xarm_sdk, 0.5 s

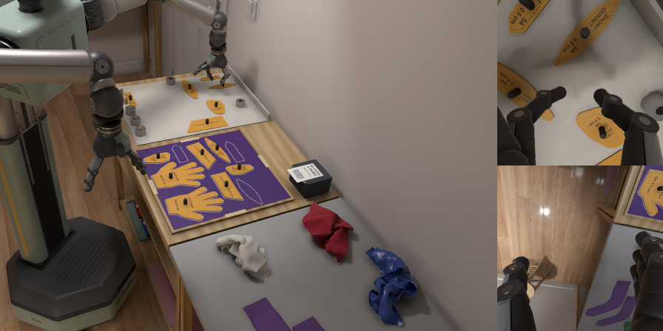R 491 -300 340, -1 0 -100, 50 87 0, 126, tips 0 -75 145, 23 74 147, 0 74 147, -23 74 147. L 382 734 83, -3 16 -99, 100 -7 -4, 34, tips 0 26 145, 23 -102 129, 0 -25 147, -23 -102 129. Base. Camera 1064 -1123 1197, -19 75 -63, 94 32 10
right.set_servo_cartesian([490.6, -300.4, 339.5, -179.9, -0.4, 150.1])
right.set_gripper_position(850)
right.move_thumb(0.0, -75.3, 145.1)
right.move_index(23.0, 73.6, 146.7)
right.move_middle(0.0, 73.6, 146.7)
right.move_ring(-23.0, 73.6, 146.7)
left.set_servo_cartesian([382.3, 733.6, 83.4, -177.4, -9.0, 85.5])
left.set_gripper_position(228)
left.move_thumb(0.0, 26.4, 145.0)
left.move_index(23.0, -102.3, 129.2)
left.move_middle(0.0, -25.0, 146.9)
left.move_ring(-23.0, -102.3, 129.1)
base.move(0.0, 0.0, 0.0)

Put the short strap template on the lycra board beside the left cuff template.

right.set_servo_cartesian([490.7, -300.7, 339.4, -179.9, -0.4, 150.1])
left.set_servo_cartesian([316.1, 842.7, 74.6, -177.5, -12.4, 86.8])
left.set_gripper_position(229)
left.move_thumb(0.0, 26.6, 145.0)
left.move_index(23.0, -102.7, 128.7)
left.move_middle(0.0, -25.1, 146.8)
left.move_ring(-23.0, -102.4, 129.0)
